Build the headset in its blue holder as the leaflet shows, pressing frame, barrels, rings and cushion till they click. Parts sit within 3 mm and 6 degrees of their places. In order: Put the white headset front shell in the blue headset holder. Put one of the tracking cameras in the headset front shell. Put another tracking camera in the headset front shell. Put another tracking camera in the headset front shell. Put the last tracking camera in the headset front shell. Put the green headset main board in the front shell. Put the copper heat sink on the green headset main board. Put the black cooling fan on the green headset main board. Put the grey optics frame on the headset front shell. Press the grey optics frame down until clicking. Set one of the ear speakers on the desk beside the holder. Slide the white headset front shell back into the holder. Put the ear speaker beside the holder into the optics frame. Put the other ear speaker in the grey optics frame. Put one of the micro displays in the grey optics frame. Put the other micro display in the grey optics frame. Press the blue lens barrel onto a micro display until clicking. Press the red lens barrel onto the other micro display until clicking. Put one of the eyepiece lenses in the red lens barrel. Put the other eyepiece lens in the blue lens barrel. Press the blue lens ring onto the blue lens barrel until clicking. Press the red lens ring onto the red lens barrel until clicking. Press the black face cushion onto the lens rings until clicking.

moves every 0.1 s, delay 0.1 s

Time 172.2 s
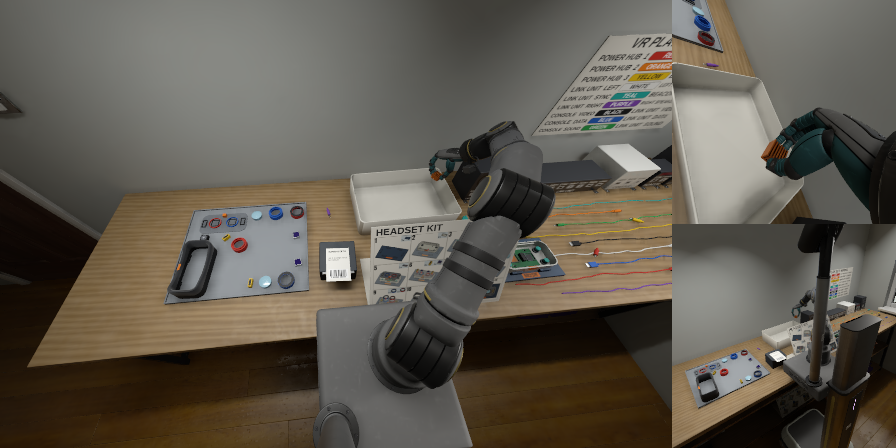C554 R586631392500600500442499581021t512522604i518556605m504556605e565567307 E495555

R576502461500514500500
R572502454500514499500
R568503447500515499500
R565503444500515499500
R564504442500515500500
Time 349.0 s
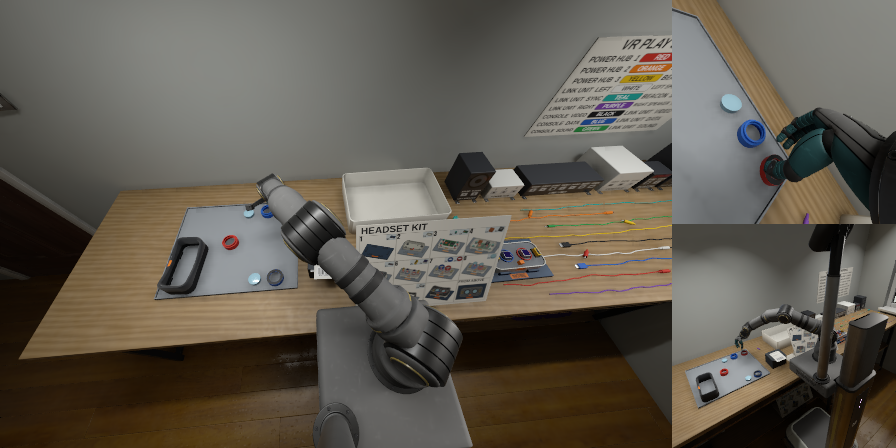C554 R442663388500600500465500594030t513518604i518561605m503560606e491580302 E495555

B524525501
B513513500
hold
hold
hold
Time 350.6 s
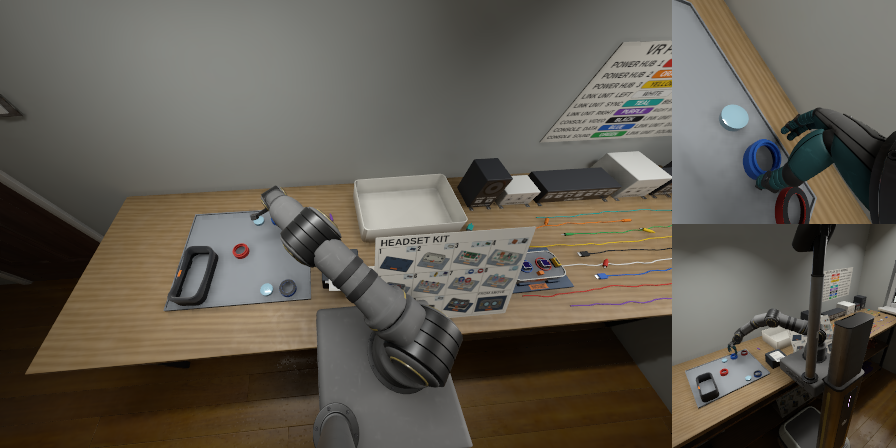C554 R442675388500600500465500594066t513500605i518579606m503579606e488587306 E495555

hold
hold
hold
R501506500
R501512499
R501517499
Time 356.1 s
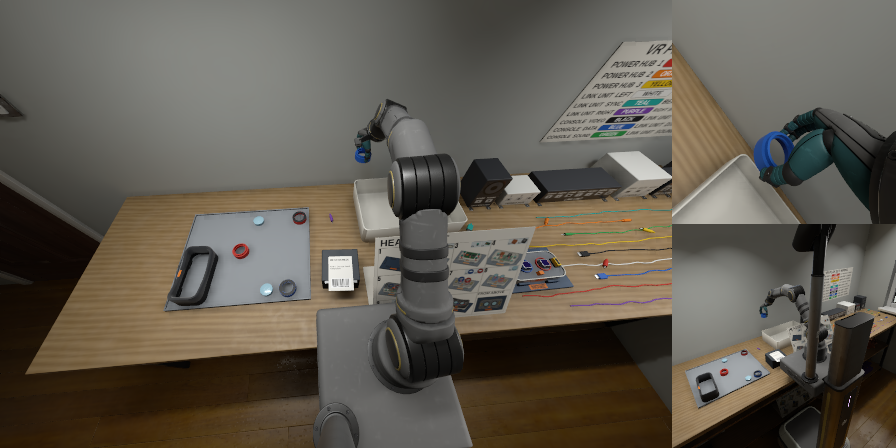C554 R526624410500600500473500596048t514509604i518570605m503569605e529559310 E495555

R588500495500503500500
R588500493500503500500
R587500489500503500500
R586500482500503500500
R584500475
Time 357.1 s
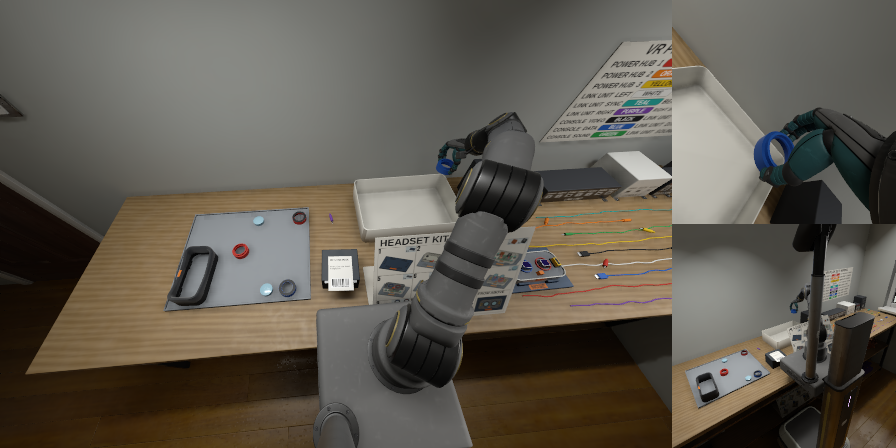C554 R591624395499600500480500598048t514509604i518570605m503569605e555561306 E495555

R577501457500503500500
R574501453500503500500
R570502448
R565502442500503499500
R560504436
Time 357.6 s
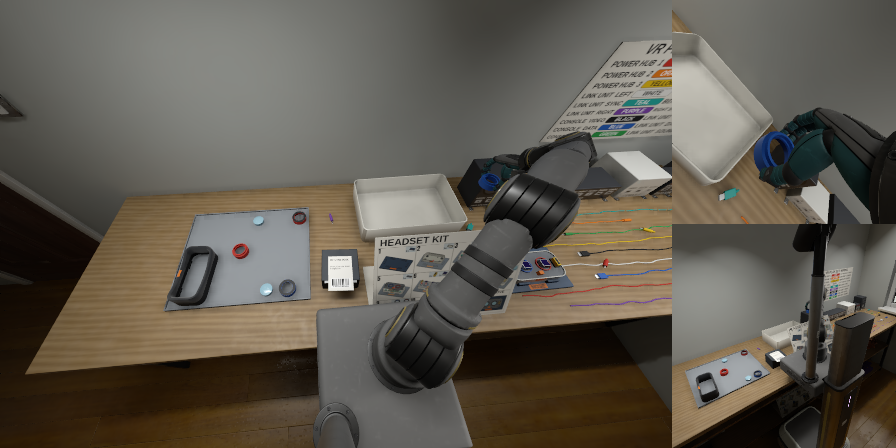C554 R620624377499600500484500599048t514509604i518570605m503569605e567564302 E495555

R557504433499503500500
R555504431499503500500
R554504431499503500500
R552507432500503500500
R549519436500503500500
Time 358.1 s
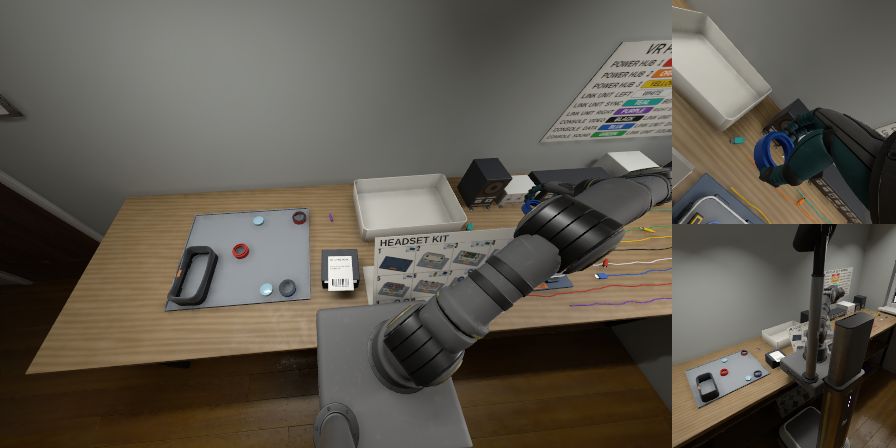C554 R642626350500600500488500599048t514509604i518570605m503569605e577566294 E495555

R543529443
R530527460
hold
hold
hold
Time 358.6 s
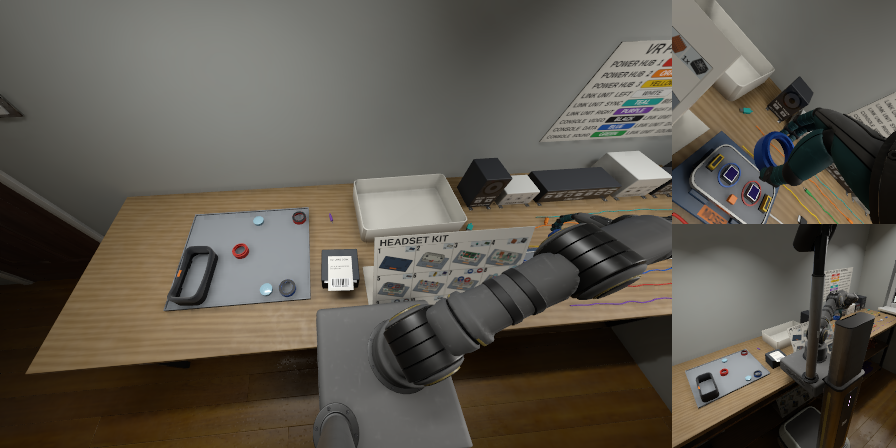C554 R655634333499600500490500599048t514509604i518570605m503569605e586573287 E495555

hold
R500500500
hold
hold
R499500501
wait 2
R499524501
R500549501
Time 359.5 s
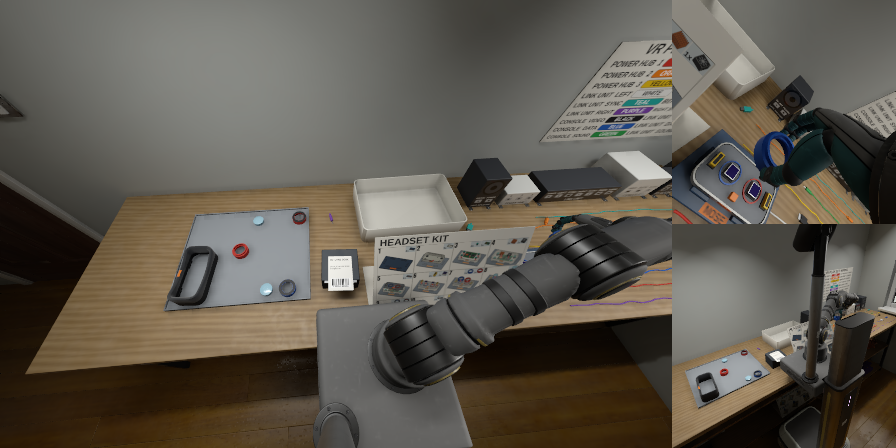C554 R655635333500600500490500600048t514509604i518570605m503569605e587574287 E495555

R500571501
R500578501
R499571501e512530506
R498557501500500499500
R499538500
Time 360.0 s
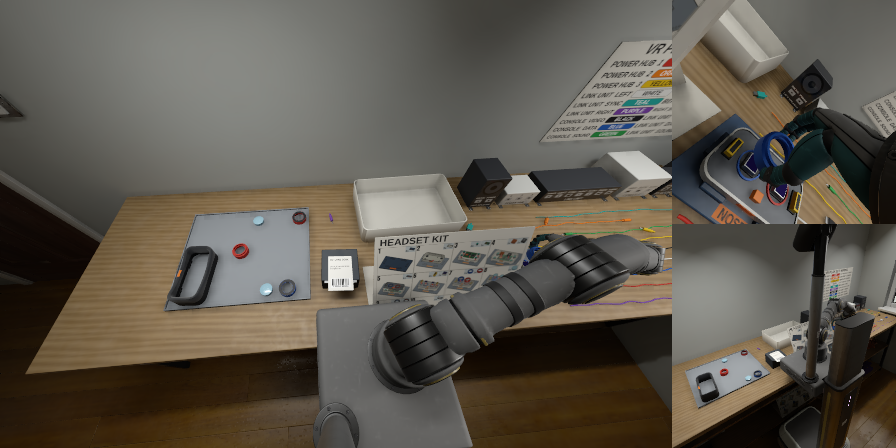C554 R655660333499600500490500599048t514509604i518570605m503569605e591583288 E495555

R499523500
hold
hold
hold
hold
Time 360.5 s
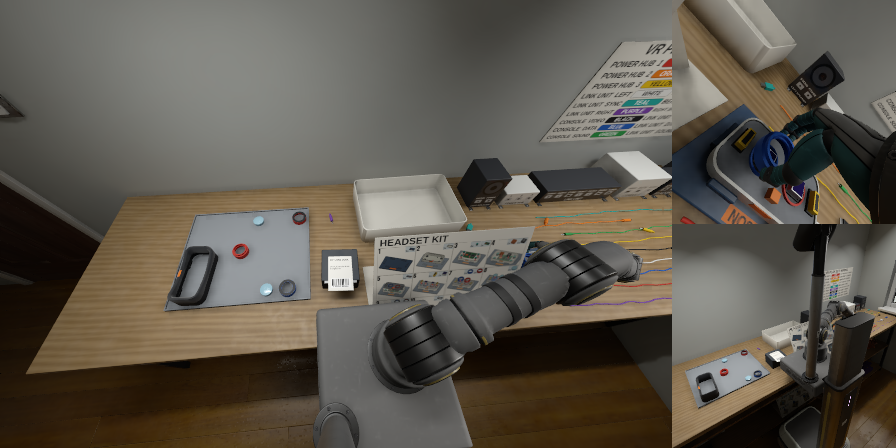C554 R655668333500600500490500600048t514509604i518570605m503569605e593588289 E495555

hold
hold
Rt500521497
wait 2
R500501500
R500502499
R500502498
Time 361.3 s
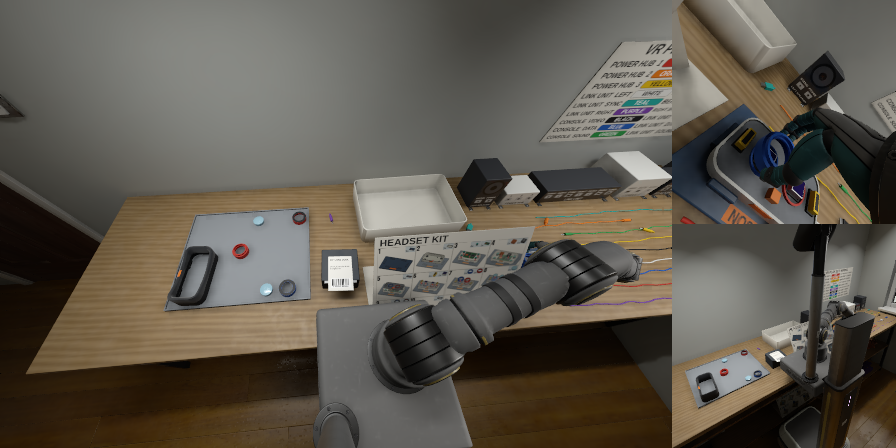C554 R655669333500600500490500600048t513509604i518570605m503570605e593588289 E495555

R500502498
R499503498
R499504499
R499505499
R500505500
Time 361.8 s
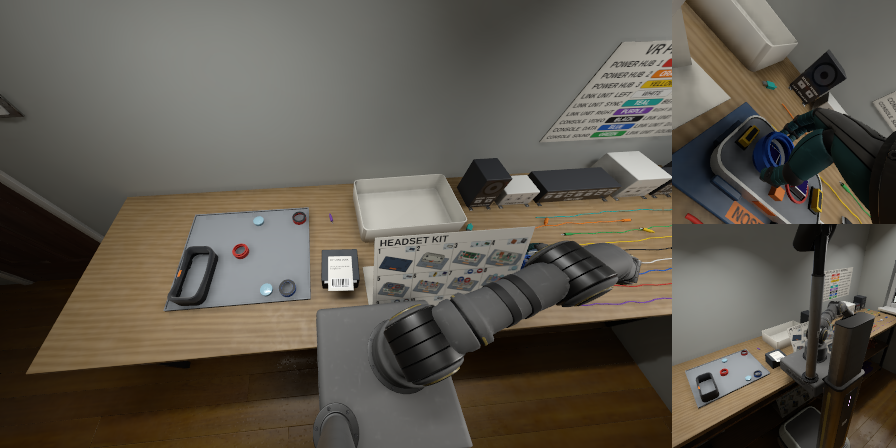C554 R655670332500600500490500600048t513509604i518570605m503570605e593588289 E495555

R500504500
R500503501
R500503502
hold
R500502502
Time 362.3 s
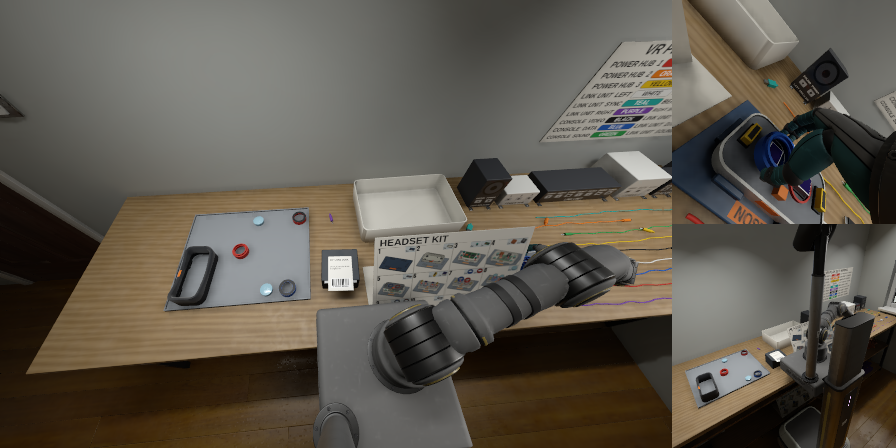C554 R655672332500600500490500600048t513509604i518570605m503570605e593589289 E495555

R501501502
R501501502
R500502501
hold
R499503500
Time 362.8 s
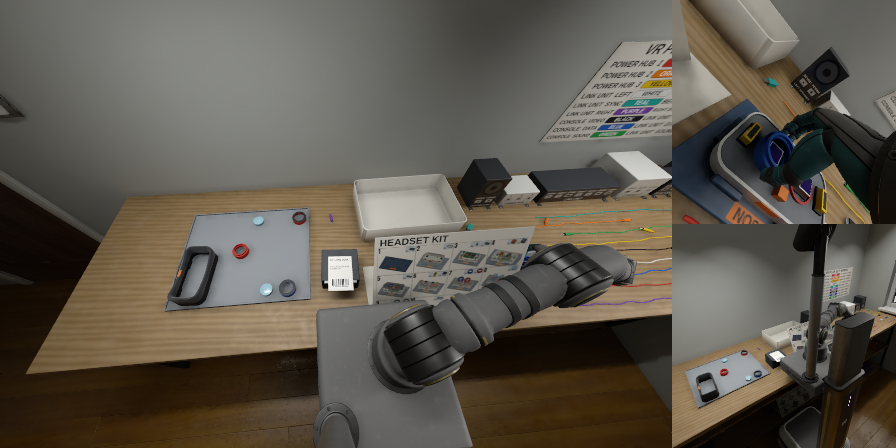C554 R656672332500600500490500599048t513509604i518570605m503570605e594590289 E495555

hold
R499503500t502521497
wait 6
R499503500t503530493i499481497m500489498
R499505500t504537489i499477495m500486497
R499506500t504538488i499475495m501485497
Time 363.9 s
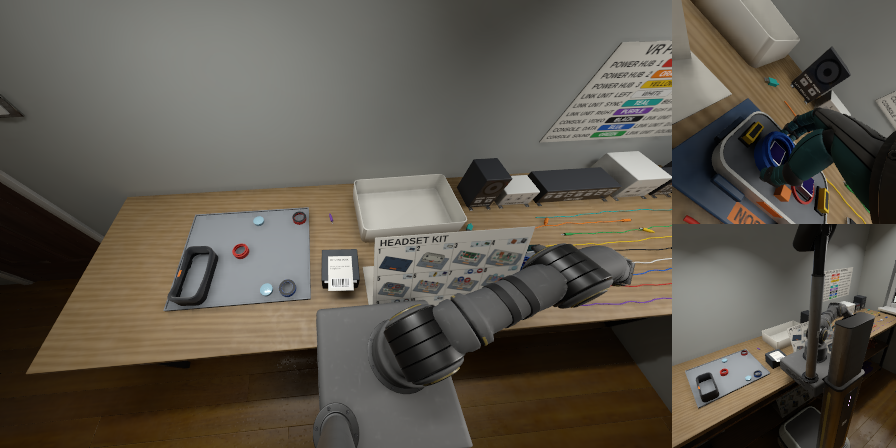C554 R656673332500600500490500600048t513510604i518570605m503569605e594591289 E495555

R499508500
R499509500
R499510500
R499512500
R499513500
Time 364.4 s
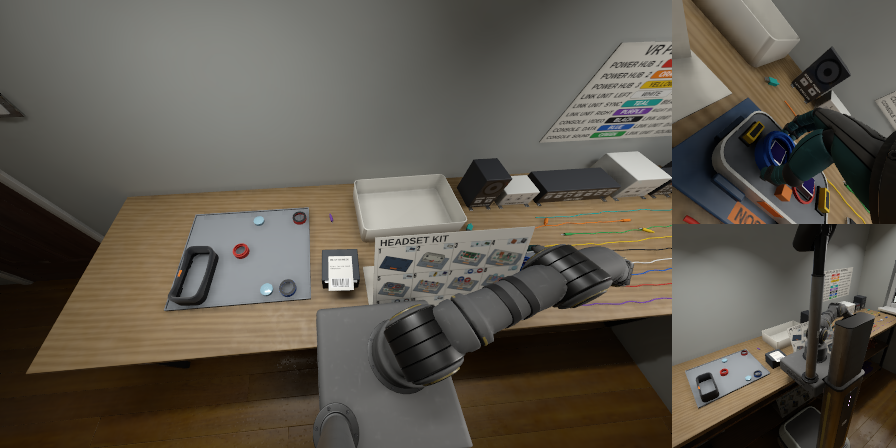C554 R656674333501600501490499600047t513510604i518570605m503569605e594591289 E495555

R499515500
R500499501
hold
hold
hold
